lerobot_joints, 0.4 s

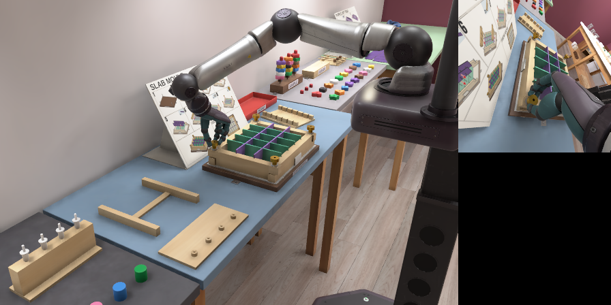R joints 2 86 60 63 99 -101 -15, 572 138 946, 0 0 -100, -32 -95 0, 16, tips 14 29 124, 26 59 125, 8 63 125, -10 43 56, -22 42 51. Torso joints 861. Base. Camera -125 1206 1524, 46 -77 -44, -86 -52 1
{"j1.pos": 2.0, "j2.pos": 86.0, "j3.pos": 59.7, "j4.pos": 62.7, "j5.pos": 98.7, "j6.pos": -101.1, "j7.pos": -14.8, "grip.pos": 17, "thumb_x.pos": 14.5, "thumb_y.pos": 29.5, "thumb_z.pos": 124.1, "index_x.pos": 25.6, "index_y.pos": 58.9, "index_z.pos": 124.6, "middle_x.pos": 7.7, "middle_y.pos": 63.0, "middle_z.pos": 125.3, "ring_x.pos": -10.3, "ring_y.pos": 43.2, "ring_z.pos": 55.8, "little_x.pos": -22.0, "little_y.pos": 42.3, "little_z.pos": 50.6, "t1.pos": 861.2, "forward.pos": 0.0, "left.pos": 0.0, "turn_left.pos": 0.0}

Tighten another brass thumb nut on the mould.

{"j1.pos": 1.3, "j2.pos": 87.7, "j3.pos": 60.7, "j4.pos": 57.4, "j5.pos": 103.1, "j6.pos": -103.7, "j7.pos": -8.4, "grip.pos": 0, "thumb_x.pos": 24.0, "thumb_y.pos": 64.8, "thumb_z.pos": 108.7, "index_x.pos": 20.4, "index_y.pos": 43.2, "index_z.pos": 118.4, "middle_x.pos": 5.0, "middle_y.pos": 41.5, "middle_z.pos": 114.8, "ring_x.pos": -10.8, "ring_y.pos": 43.5, "ring_z.pos": 55.4, "little_x.pos": -21.6, "little_y.pos": 42.2, "little_z.pos": 50.5, "t1.pos": 861.2, "forward.pos": 0.1, "left.pos": -0.1, "turn_left.pos": -0.1}
